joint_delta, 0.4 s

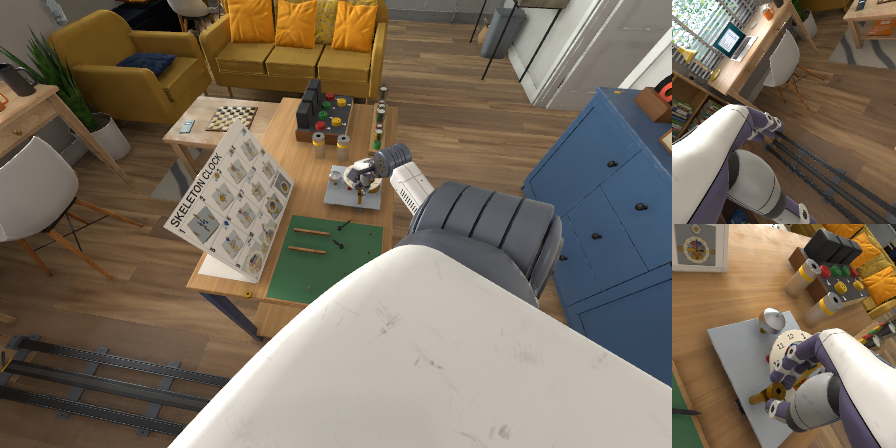R joints -16 30 34 101 31 -65 5, 395 -568 106, 0 0 -100, 89 -45 0, 16, tips 15 29 125, 24 60 126, 7 60 125, -10 40 66, -21 39 59. L joints 95 43 -68 113 68 -97 64, 539 151 493, 0 0 -100, -100 0 0, 96, tips 15 12 123, 21 -106 124, 4 -106 125, -13 -107 122, -28 -104 102. Torso joints 837. Base. Head -52 55. Camera 94 -56 738, 36 -45 -82, -78 -62 0

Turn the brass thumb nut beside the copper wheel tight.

R500500500501500499500484t501517494i498491498m499494497r500500498l500500498 B500500500
